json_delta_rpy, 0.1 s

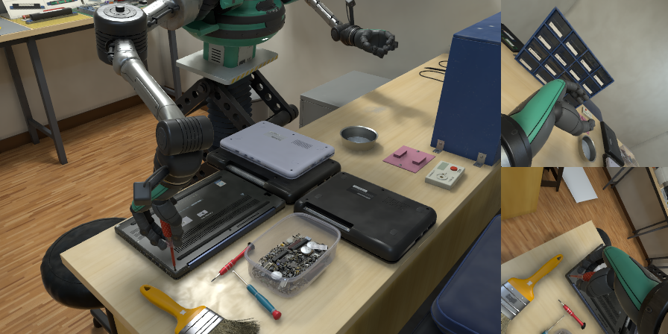R 318 -672 88, 20 15 -97, -96 -15 -22, 10, tips 15 32 124, 24 58 125, 6 56 125, -10 44 56, -22 42 51. L 363 212 207, 37 -93 -2, -93 -36 -3, 42, tips 15 -18 124, 23 -75 126, 6 -75 125, -10 -40 66, -21 -39 60. Base. Camera 764 -1092 584, -47 72 -51, 84 54 -2

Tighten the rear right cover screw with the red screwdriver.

{"right": {"rotation": {"roll": 0.0, "pitch": -0.1, "yaw": -5.7}, "grip": 0.01}}
